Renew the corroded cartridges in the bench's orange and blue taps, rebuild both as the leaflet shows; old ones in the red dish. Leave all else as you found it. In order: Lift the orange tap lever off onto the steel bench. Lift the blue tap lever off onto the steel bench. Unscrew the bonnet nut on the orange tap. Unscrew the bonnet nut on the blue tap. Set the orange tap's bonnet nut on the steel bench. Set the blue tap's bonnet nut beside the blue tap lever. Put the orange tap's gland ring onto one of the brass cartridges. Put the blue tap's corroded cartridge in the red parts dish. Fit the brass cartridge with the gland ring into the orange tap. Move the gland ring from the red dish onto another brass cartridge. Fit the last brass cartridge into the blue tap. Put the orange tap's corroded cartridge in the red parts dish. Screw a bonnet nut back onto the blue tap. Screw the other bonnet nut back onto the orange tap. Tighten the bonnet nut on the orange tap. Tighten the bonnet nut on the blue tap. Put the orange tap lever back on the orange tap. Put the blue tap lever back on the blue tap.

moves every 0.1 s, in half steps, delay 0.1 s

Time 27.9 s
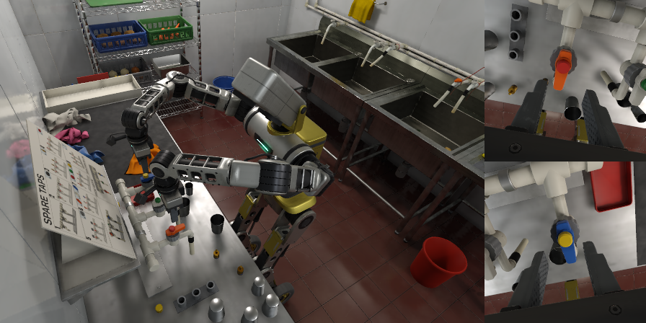C543 R423706453500600500449500586040e444656521 L458703396500600500449500586040e528636381

L497518495
L498504499
hold
hold
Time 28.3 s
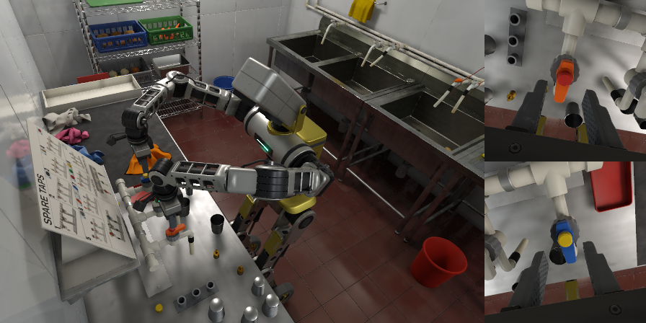C543 R423706453500600500449500586040e444656521 L457706395500600500449500586040e527639379

R500516500 L502518501
R500536500 L502536501500498500500
R498554499 L500552500
R500560500 L500558500
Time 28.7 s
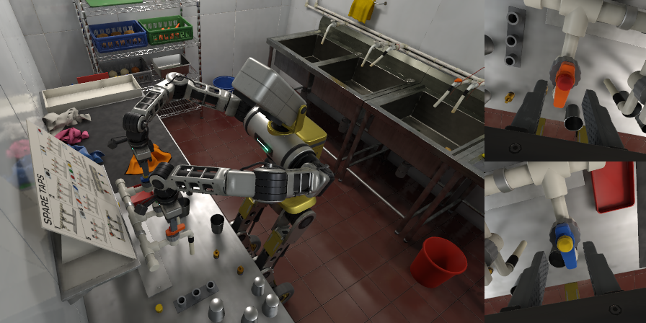C543 R423711453500600500449500586040e444658522 L458711395500600500448500585040e526640378

R500550500 L502550501
R500532500 L500530500
R500514500 L500514500
L500504500
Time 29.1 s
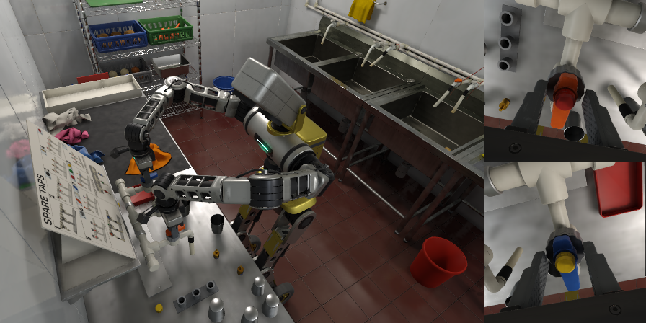C543 R423721453500600500449500586040e443663522 L458721395500600500448500585040e524645377

R500500500
R500500500500498500460 L500498500500500500460
hold
R500500500500500500500
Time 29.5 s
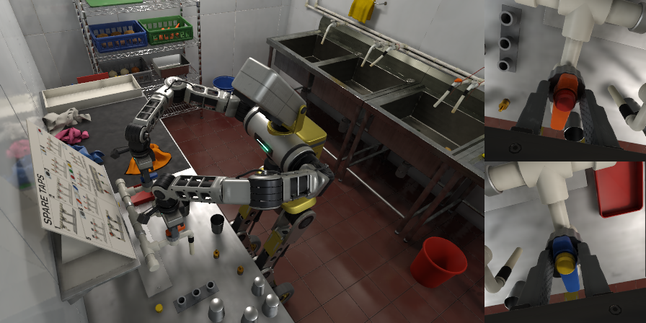C543 R423721453500600500448500585024e443663522 L458720395500600500448500585024e524645377

hold
hold
hold
R500488500 L500490500
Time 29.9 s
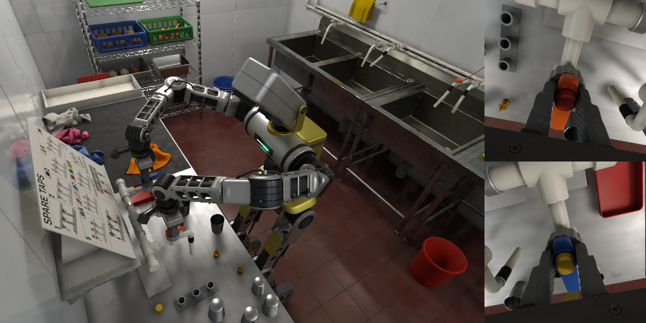C543 R423721453500600500448500586024e443663522 L458720395500600500448500585024e524645377

R500478503 L502478501
R506466515 L514466499500496500500
R513468532 L531468494500490500500
R519484552 L553482493500484500500
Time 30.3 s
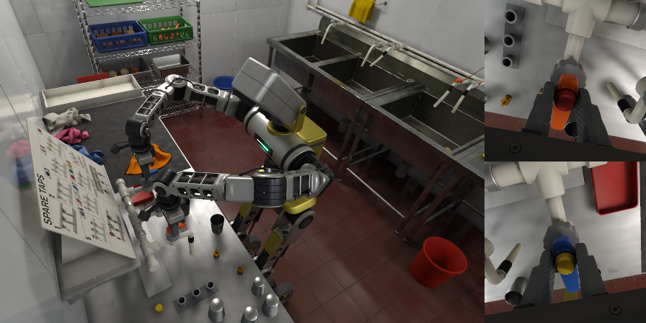C543 R423716455500600500448500586024e443661523 L460716395500600500446500584024e526643377

R523504569e512498573 L570500491500478500500e556486464
R524532575 L570528491501476498500e550504459
R523554572 L565550492501476498500e539522460
R525570573 L565570492500478497500e536538454
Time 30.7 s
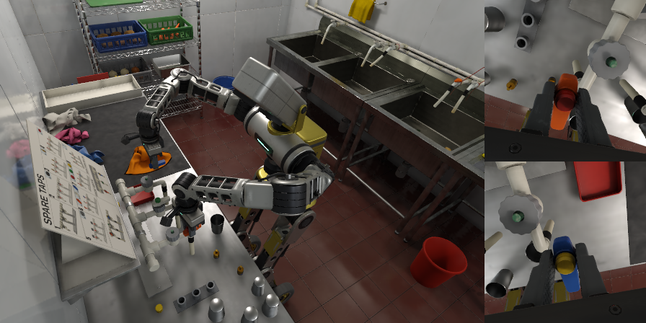C543 R428719469500600500448500586024e446661538 L474718393500600500433500574024e537640370

R525572576 L565576492500478500500e536546454
R525572576 L567580491500476500500e539556454
R525574576 L569580490500476500500e541568454
R523578572 L562584492500476500500e536574460
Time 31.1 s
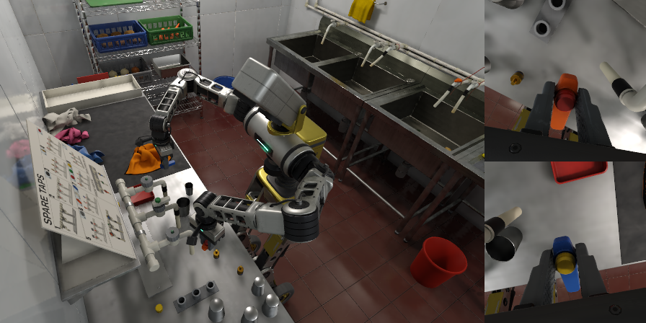C543 R435737488500600500448500586024e453671557 L490737390500600500420500559024e548654357

R520582564 L553588493500478500500e527568471
R515592544 L535596496500484500500e511568481
R508602522 L517602499500490500500e492572491
R501606508 L506604500
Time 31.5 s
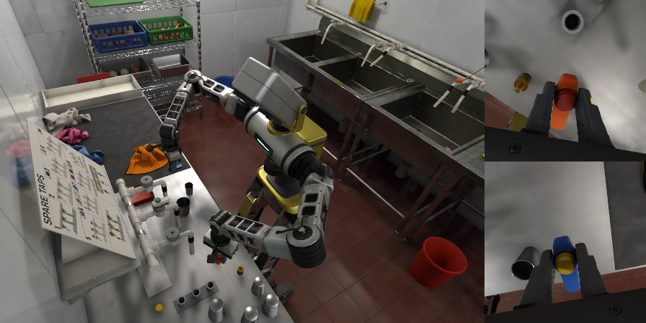C543 R438757498500600500448500586024e456677563 L499758389500600500413500549024e550670352

R500602503 L501596498500498500500e480562502
R500580500 L500574500
R500554500 L500552500e495544503
R500532500 L500532500e499528502
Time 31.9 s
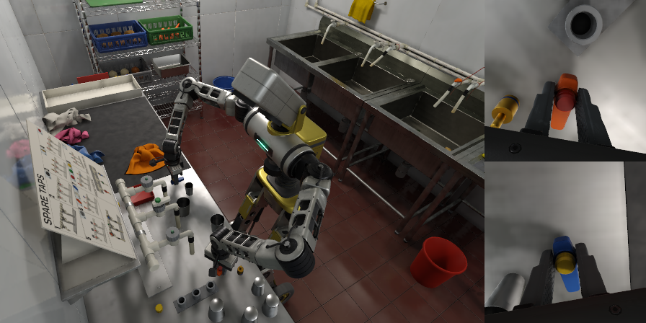C543 R438775498500600500448500586024e453682558 L499775389500600500412500548024e547681353

R500520500 L501520498
hold
R500502500
hold
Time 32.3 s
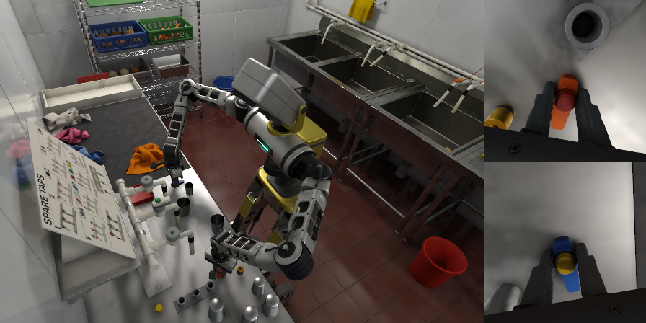C543 R438778499500600500448500586024e452684557 L499778389500600500412500548024e547683353

hold
R500502500500500500516 L500504500500500500516
hold
hold
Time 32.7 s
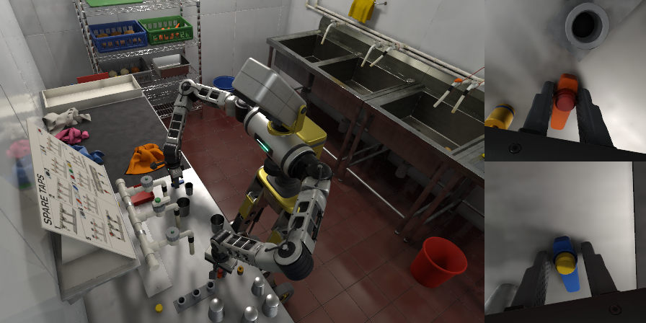C543 R438778499500600500448500586040e452684557 L499778389500600500412500548040e547683353

hold
R500490500 L500494500
R500476500 L500490500
R500464500 L500482500
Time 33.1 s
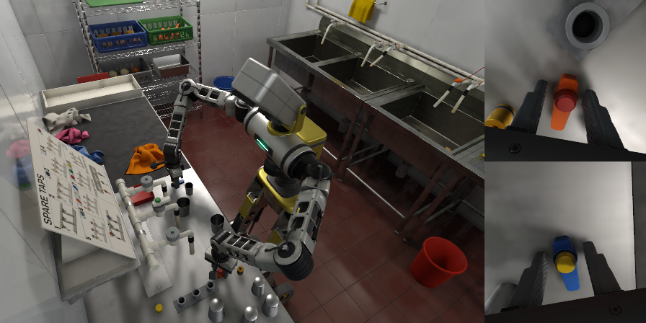C543 R438777499500600500448500586040e453683558 L499778389500600500412500548040e547683353

R500454500 L500470500
R500448500 L500456500
R500446500 L500446500
R500446500500500500520 L500442500500500500520
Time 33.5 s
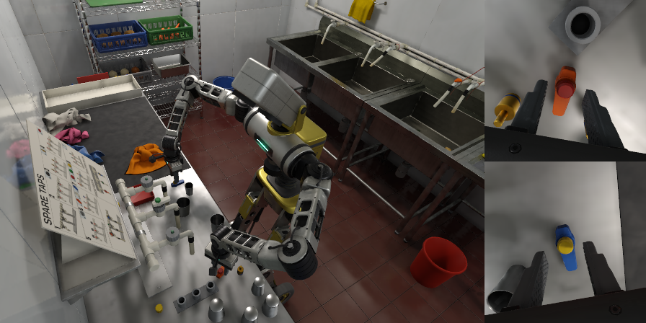C543 R438765499500600500448500586040e455680562 L499768389500600500412500548040e550678352

R500446500500502500500 L500440500
R500448497500514500500 L499438502
R498448496500532500500 L499438502500504500500
R496448492501552498500e498480499 L494440500501508498500e506466502
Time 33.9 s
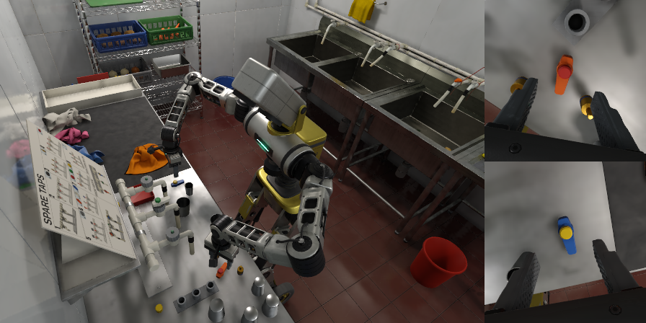C543 R438753498499600500459500591060e457677565 L499755389499600500413499549060e554672351

R494450485501574498500e494480492 L487440503500510497500
R492452478500590500500e490482484 L480442502498512499500
R492456472500596500500 L475444502500514500500
R490458468500600500500 L472446502500516500500
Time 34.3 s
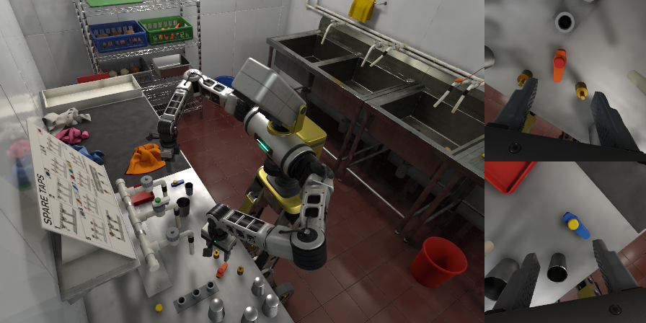C543 R436742494500600500521500598060e455673562 L495742390500600500418500557060e553665352

R489458467500600500500 L468446504500518500500
R489460467500600500500 L468448504500518500500
R489460467500602500500e485478472 L468448504500516500500
R489460467500602500500e486476473 L466448506500516500500
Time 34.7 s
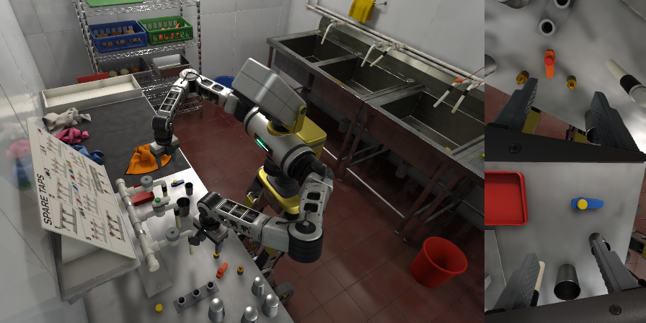C543 R434733486500600500583500555060e452670556 L488730391500600500426500567060e549661355

R487460466499600502500e488476471 L465450504500516500500
R488462464500600500500 L462452505500516500500
R490462465500600500500 L458454506500518500500
R488462464500600500500 L454462505500518500500
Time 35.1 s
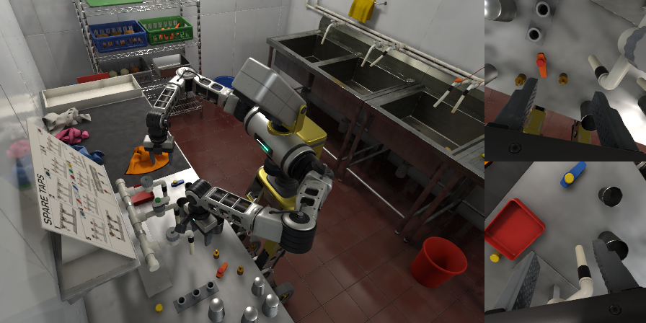C543 R432725480500600500600500492060e449666550 L481720392500600500434500575060e544657357

R487462463500602500500 L447472507500516500500
R487468460500602500500e491474461 L444482508500516500500
R486472457500600500500e492472457 L441490508500516500500
R485476456499600502500e493476455 L444494508499516502500
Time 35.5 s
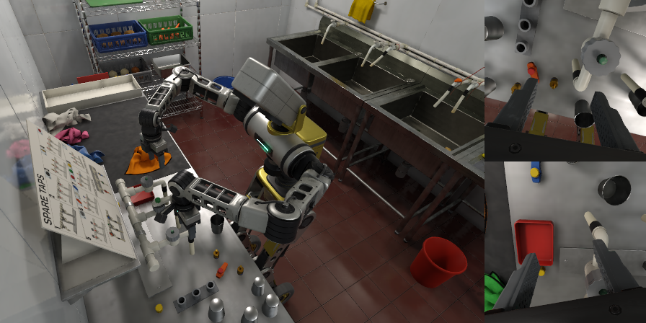C543 R428717470500600500559500419060e447660539 L467714394501600500445500584060e533656364

R485482453499600502500e493480452 L452498507499516502500
R484488450500600500500e494482448 L462506505500516500500
R483494449500602500500 L475516502502518501500
R483504452500602500500 L486528501502518501500
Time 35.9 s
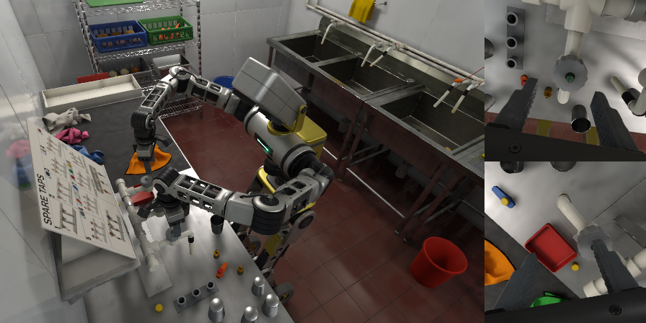C543 R425714459500600500486500401060e445656528 L459716395501600500457500590060e526658369

R488516458500600500500 L492536501499516502500
R490530471500594500500 L497536500499514502500
R493542486500584500500 L500528500500514500500
R498544496500566500500 L501520498500512500500
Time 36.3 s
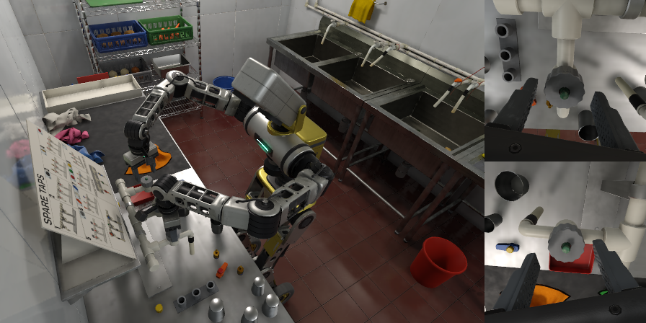C543 R423720453500600500425501434060e444657521 L458723395500600500468500595060e525662369

R500536500499544502500 L500516500500508500500
R502520501499522502500 L500510500
R502508501500508500500
hold
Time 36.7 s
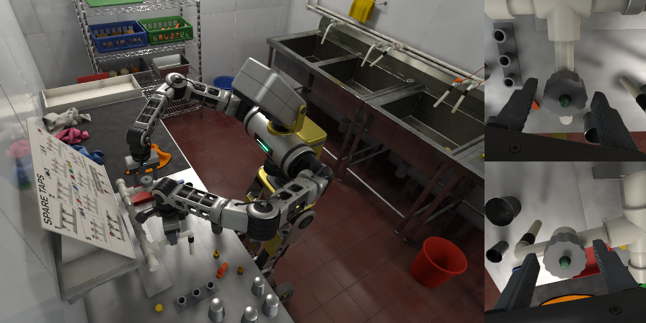C543 R423725453500600500412500452060e444658521 L458725395500600500471500596060e524663368

hold
R500500500500500500460 L500500500500500500460
R500500500500500500460 L500500500500500500460
R500500500500500500460 L500500500500500500460
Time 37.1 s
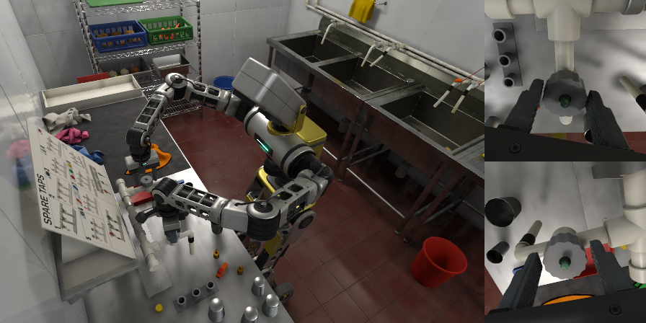C543 R423725453500600500412500452044e444658521 L458725395500600500471500596043e524663368

R500500500500500500490 L500500500500500500490
R500500500500492500490 L500500500500492500490
R500500500500450500490e500498500 L500500500500450500490e500488503
R500500500500404500500 L499500502500406500500
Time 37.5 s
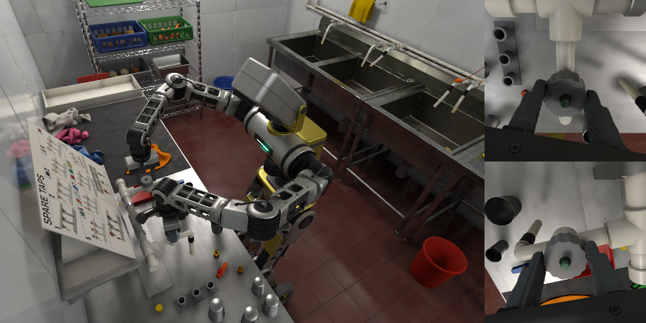C543 R423725453500600500416500446044e444658521 L458725395500600500464500593043e524663368

R500500500500386500500 L500500500500386500500
R500500500500382500500 L500500500500382500500
R498500499500382500500 L500500500500382500500e500484506
R498500499500382500500 L500500500500382500500
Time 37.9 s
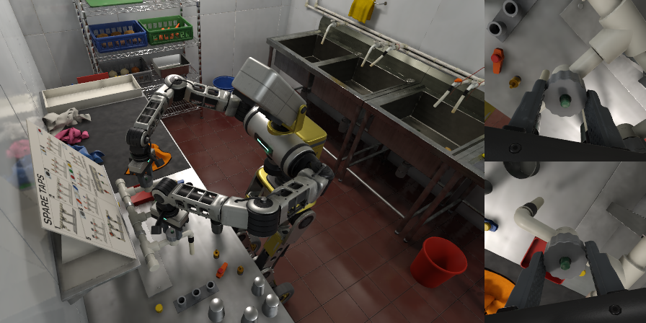C543 R423725453500600500497500400044e443661521 L458725395500600500403500524043e524659370

R498500499500382500500 L500500500500382500500
R498500499500380500500e500502503 L500500500500382500500
R498500499500380500500 L500500500500380500500
R498500499500382500500 L502500501500380500500e499478510
